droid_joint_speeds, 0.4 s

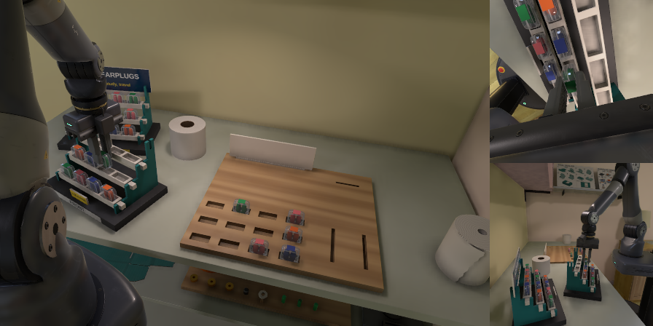R joints -36 31 104 1 45 -53, 366 228 865, 0 1 -100, 100 -3 0, 16. Torso joints 463. Base. Camera -40 -365 1320, 72 39 -58, 50 -86 5

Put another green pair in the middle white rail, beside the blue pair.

[0.00, 0.06, 0.01, 0.00, -0.06, 0.00, 0.87, 0.000, 0.000, 0.000, 0.000]
